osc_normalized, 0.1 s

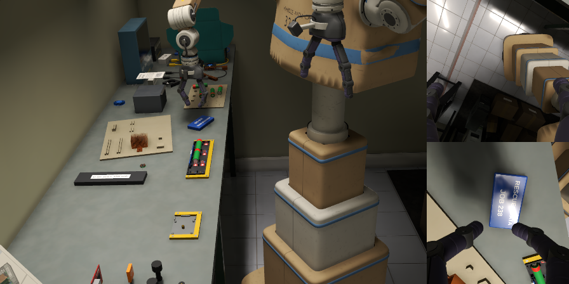R 284 -399 90, 1 0 -100, -59 81 0, 33, tips 0 -26 146, 0 24 147. L 260 304 375, 0 0 -100, 0 -100 0, 126, tips 0 75 146, 0 -74 147. Base. Camera 853 1050 730, -35 -81 -46, -90 43 -8

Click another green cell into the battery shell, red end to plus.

[-0.073, -0.162, 0.005, 0.001, 0.003, -0.131, 0.46, 0.000, 0.000, 0.000, 0.000, 0.000, 0.000, -0.001, -0.002, 0.001, 0.000, 0.000, 0.000, -1.00, 0.000, 0.000, 0.000, 0.000, 0.000, 0.000, 0.000, 0.000, 0.000]
